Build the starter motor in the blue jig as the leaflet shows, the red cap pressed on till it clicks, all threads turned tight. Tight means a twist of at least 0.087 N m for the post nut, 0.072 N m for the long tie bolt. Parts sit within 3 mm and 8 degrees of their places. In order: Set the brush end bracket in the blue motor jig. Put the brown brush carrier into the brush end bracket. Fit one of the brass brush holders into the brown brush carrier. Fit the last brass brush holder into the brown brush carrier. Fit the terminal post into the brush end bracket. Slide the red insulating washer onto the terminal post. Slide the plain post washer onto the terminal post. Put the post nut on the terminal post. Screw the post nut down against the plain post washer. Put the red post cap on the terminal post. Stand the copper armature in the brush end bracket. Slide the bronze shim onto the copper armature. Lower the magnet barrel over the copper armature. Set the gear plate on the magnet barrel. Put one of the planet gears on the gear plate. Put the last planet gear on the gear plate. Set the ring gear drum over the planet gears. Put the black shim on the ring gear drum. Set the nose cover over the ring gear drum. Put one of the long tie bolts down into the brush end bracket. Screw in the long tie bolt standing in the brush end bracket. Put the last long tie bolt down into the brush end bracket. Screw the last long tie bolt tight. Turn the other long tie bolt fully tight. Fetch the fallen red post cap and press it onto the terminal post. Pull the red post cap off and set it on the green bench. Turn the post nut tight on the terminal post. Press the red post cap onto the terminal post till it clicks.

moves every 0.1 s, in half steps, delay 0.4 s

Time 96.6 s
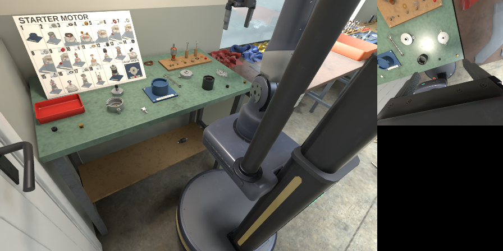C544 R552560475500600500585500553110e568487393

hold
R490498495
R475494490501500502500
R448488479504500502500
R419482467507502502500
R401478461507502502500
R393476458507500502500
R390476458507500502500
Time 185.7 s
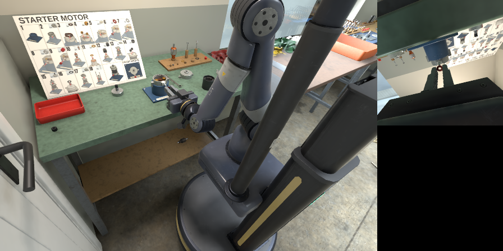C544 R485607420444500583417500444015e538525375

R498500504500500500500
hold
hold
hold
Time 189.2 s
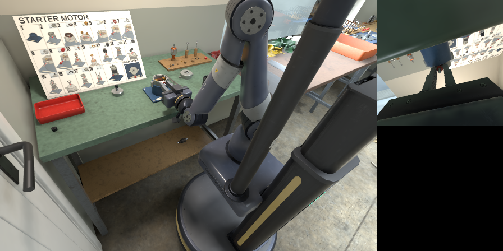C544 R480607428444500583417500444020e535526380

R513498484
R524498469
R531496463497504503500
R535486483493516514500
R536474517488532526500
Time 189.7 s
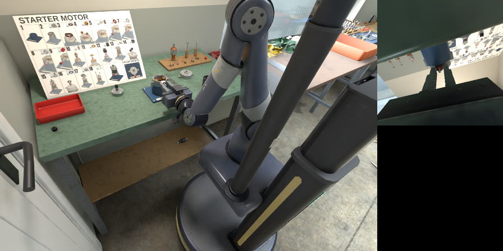C544 R480607427444500583417500444020e535526379

R535462557481552540500
R537454587476568552503
R542456598473574558500
R548462599471576562500
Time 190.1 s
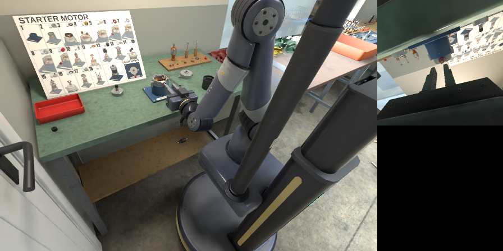C544 R487605422451499587413492451020e538524375

R550472589474576562500
R552480585474578565500
R548488577475576563500
R544492573477576565500
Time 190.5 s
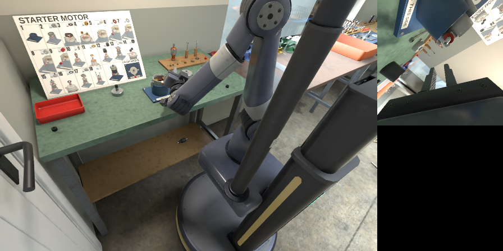C544 R495596440498507600412453502023e543522380

R533500569477574565500
R524506571477574565500
R517510578478574566500
R510514586481572567500
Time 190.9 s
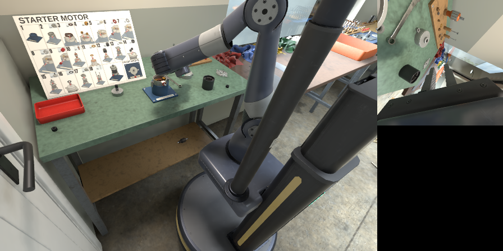C544 R505592458543537582460426554023e546522387

R507518594479570565500
R504522600481566564500
R506526605484562558500
R510528607486556554500
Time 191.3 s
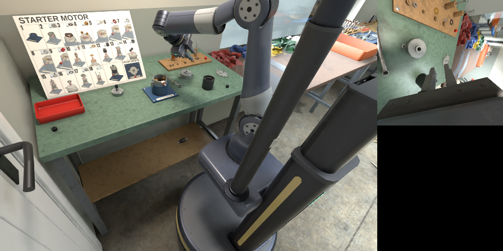C544 R509594474552573544533435569023e544524398

R515534606486548549500
R514538599488540542500
R503546587494530529500
R492546567497518518500
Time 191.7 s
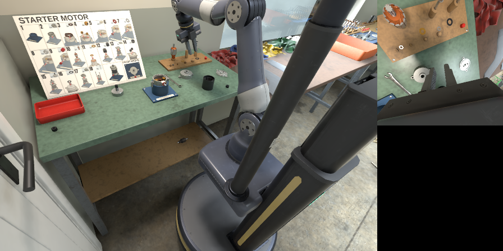C544 R510599496527596511584471545023e542531418

R489536539
R493524516
R495510504
R500502500500500500500
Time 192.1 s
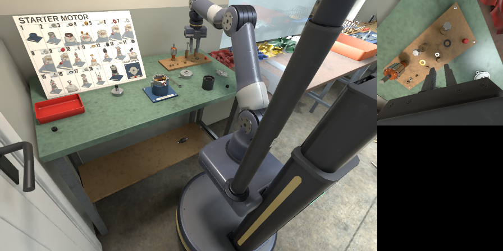C544 R512608517501600500598499521023e545543438

hold
hold
hold
hold
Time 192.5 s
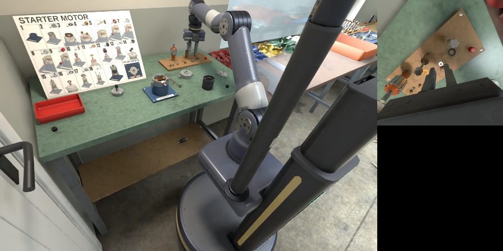C544 R510613521499600499598501520023e544549443

hold
R500498497
hold
R500498497
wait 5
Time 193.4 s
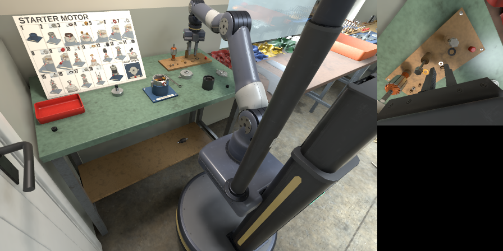C544 R510613520500600499598501519023e544549443

R502504499
R504512499
R506522500
R506528500
R503530500
R502524499
R502516499
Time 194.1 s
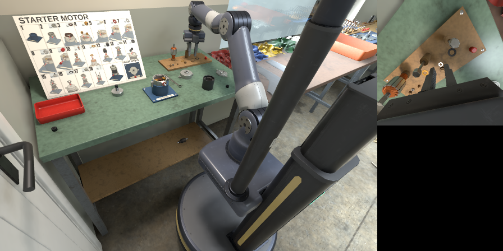C544 R510615521500600499598501519023e544549443

R502506499
hold
R502500499500500500485
hold
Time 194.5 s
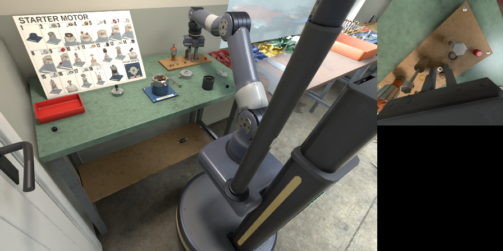C544 R511621521500600499598501519023e544550444

hold
hold
hold
hold
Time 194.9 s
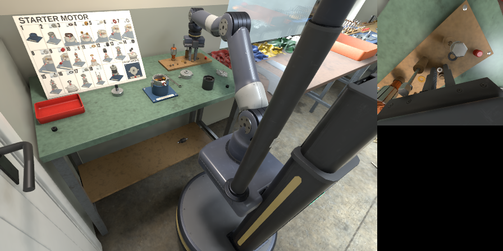C544 R511621521500600499598500519014e544550444

R500492500
R498480501
R497460503500498500500
R494446500502496496500
R487442479505486488500
